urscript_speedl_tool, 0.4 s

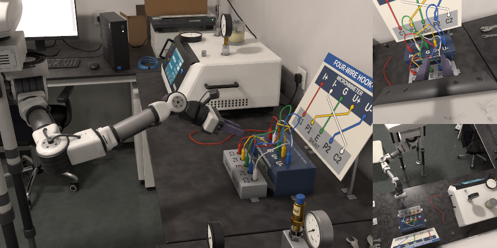R 155 594 1219, 88 46 14, 16 0 -99, 27. Camera 804, 0 42 91, 100 1 0

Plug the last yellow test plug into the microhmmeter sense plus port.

speedl(in_tool([0.020, 0.000, -0.083, 0.00, 0.00, 0.00]), a=5)
rq_move(192)
